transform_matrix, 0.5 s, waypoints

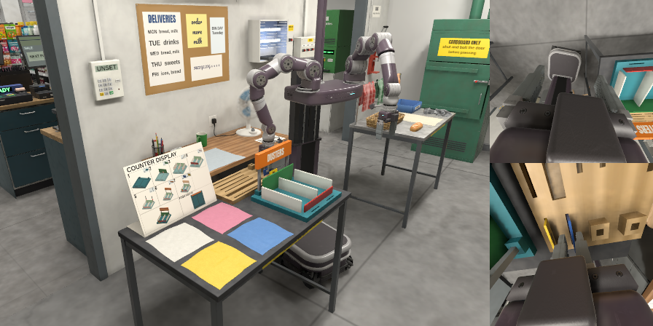R 15 -419 68, 0 -1 -100, -96 -27 0, 18. L 458 -25 294, 0 0 -100, 0 -100 0, 94. Base. Camera 1468 -1557 832, -77 52 -37, 56 83 -1
right matrix: 0.266 -0.964 0.003 0.015 -0.964 -0.266 -0.007 -0.419 0.008 -0.001 -1.000 0.068; gripper: 0.018
left matrix: 1.000 0.000 -0.001 0.458 0.000 -1.000 0.002 -0.025 -0.001 -0.002 -1.000 0.294; gripper: 0.094
base: 0.000 0.000 0.000

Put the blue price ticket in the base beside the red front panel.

right matrix: 0.266 -0.964 0.002 0.016 -0.964 -0.266 -0.010 -0.419 0.010 0.001 -1.000 0.047
left matrix: 1.000 0.000 -0.001 0.457 0.000 -1.000 0.001 -0.025 -0.001 -0.001 -1.000 0.294
